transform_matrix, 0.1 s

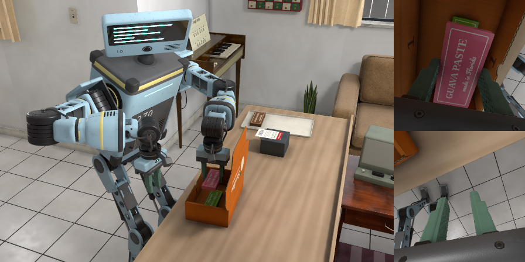R 426 -343 171, 0 0 -100, 6 -100 0, 29. L 511 -123 116, 0 0 -100, -95 -32 0, 52. Base. Camera 1191 -1085 935, -54 70 -47, 79 61 -2
right matrix: 0.998 0.065 0.002 0.426 0.065 -0.998 0.003 -0.343 0.002 -0.003 -1.000 0.171; gripper: 0.029
left matrix: 0.320 -0.947 0.001 0.511 -0.947 -0.320 0.000 -0.123 0.000 -0.001 -1.000 0.116; gripper: 0.052
base: 0.000 0.000 0.000

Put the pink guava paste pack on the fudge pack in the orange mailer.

right matrix: 0.998 0.064 0.002 0.426 0.064 -0.998 0.004 -0.343 0.002 -0.003 -1.000 0.171
left matrix: 0.320 -0.947 0.001 0.511 -0.947 -0.320 0.000 -0.123 0.001 -0.001 -1.000 0.106; gripper: 0.050
